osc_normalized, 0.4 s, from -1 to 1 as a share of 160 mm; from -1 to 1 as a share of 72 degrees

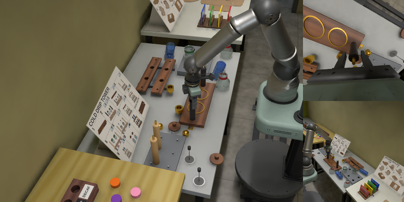R 435 208 130, 0 0 -100, -49 87 0, 45. Camera 178 1348 1217, 28 -69 -67, -95 -30 -8

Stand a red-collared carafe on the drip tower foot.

[-0.008, -0.016, 0.175, 0.000, 0.000, 0.041, 0.19]
